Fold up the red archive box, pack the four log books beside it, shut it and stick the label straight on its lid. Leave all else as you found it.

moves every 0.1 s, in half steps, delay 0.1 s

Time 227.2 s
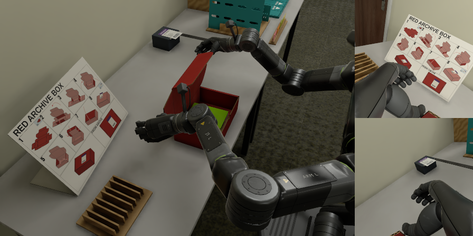C544 R523673527420557481479503598055t515512624i521582625m504582626r487583622l472584609e626699509 L476673427462556573588497548054t515487624i521418626m504418625r487418622l473416609e540636330

R529496471500510500500t500499500 L546496499499490502500t501503500
R530496469500510500500t500498500 L546494499499488502500
R527496466500508500500 L546494504500490500500t501504500
R522490462t501497500e500504494 L546490508e494510510
R519486460500498500500 L545488512500500500500t501504500
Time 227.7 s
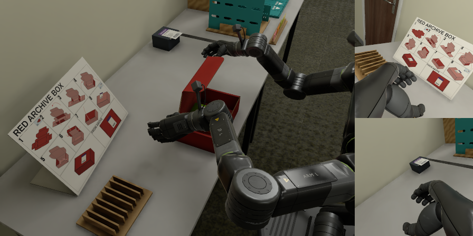C544 R529673520418556488487503599053t514513625i521582625m504582626r487583622l472584609e627703506 L486673426455557569583497556053t515486624i521418626m504418625r487418622l473416609e540635330

R515482463500494500500t502497500 L542484513499506502500t501504500
R513482464500488500500 L539480516502510501500
R504486465499480502500 L532482522502518501500
R497492464499470502500 L527490528504528502500
R489500469497464501500t501498499 L518498531504536502500t501501500
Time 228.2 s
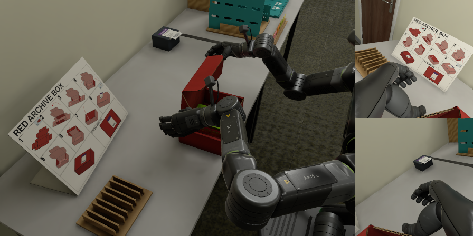C544 R532670511419556481479503598055t515511625i521582625m504582626r487583622l472584609e627703506 L495670429460556573586497550057t515490624i521418626m504418625r487418622l473416609e540636330

R485500474497462503500 L511500531504540500500
R482498475497460503500 L508498529504540500500e508502482
R481498477498460504500t499498500 L507498531504542500500e506502485
R481498477498460504500t499499500 L506498533504542502500t500501500e503500493
R482500480497464503500 L503500529503538499500
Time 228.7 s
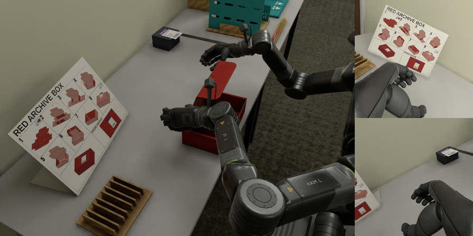C544 R528670503429554455449504586056t516511624i521582625m504582626r487583622l472584609e629702508 L499670437486553583598496520056t516489624i521418626m504418625r487418622l473416609e541638325

R488498487497476503500 L502498520503524499500t499501500
R496496494499490502500t499499501 L503494510502510501500
Lt499500500
L503498497
Rt499500500
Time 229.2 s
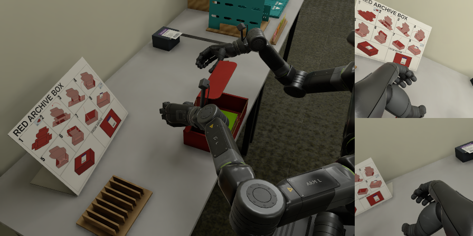C544 R526670500437552442434505575056t515511625i521582625m504582626r487583622l472584609e628701509 L500670442501552585600495501056t515489624i521418626m504418625r487418622l473416609e541638325

R499498508 L493500497t499500500
R489500521 L476500495
R483500536 L463500491
R481500540 L457500489
R488498545502506501500 L461498480499494502500
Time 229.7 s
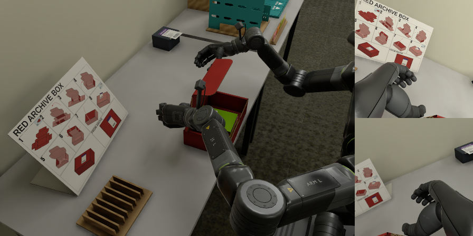C544 R524670504437552442435505576055t515512625i521582625m504582626r487583622l472584609e627700509 L495670441501552585600495502055t515488625i521418626m504418625r487418622l473416609e541638325

R501498550502512501500t501500500 L464496466499488502500
R515498554504520502500 L471496454498480504500e508504480
R525498556504524502500 L475496444498476504500e511506474
R530498553504526502500e526504511 L481498442498474504500e513506475
R531498556504528502500 L479500440498472504500
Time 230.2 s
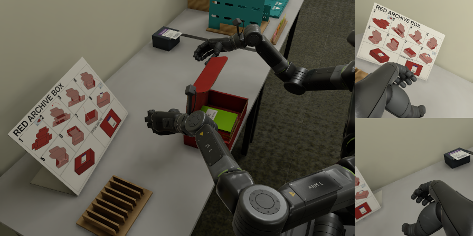C544 R524671516431553451443503582055t515511625i521582625m504582626r487583622l472584609e629699511 L486670432491553585599497513055t515488625i521418626m504418625r487418622l473416609e543639321

R532498548504530502500 L487498447498470504500
R533504531502536501500 L499502454497466503500
R533502516502540501500 L510502465499462502500
R532502502502540501500 L519502475499458502500
R530502495500540500500 L525502482500458500500e484492533
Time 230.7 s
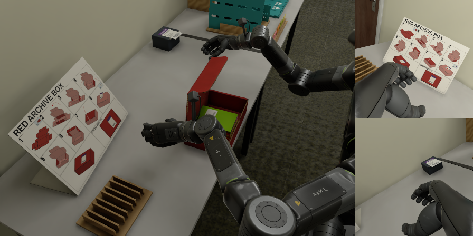C544 R531671527420553473468500595055t515511625i521582625m504582626r487583622l472584609e634702511 L483671419467553578592500539055t515488625i521418626m504418625r487418622l473416609e545641317

R530504491500542500500 L528502485500458500500
R530502491500542500500 L527502487500460500500
R530502491500542500500e481508477 L529504488500458500500e477518547
R523502492500532500500 L523502490500466500500e480524544
R513500495500518500500 Le488520523
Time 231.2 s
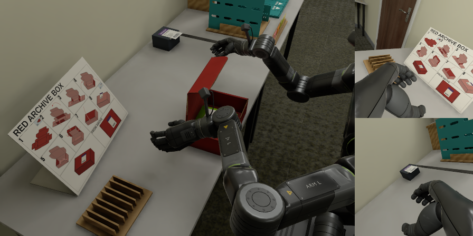C544 R538672527415553502503500600055t515511625i521582625m504582626r487583622l472584609e631706505 L488672414442553562573500568055t515488625i521418626m504418625r487418622l473416609e541641325

L505498498
hold
hold
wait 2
R501500498 L502500501
hold
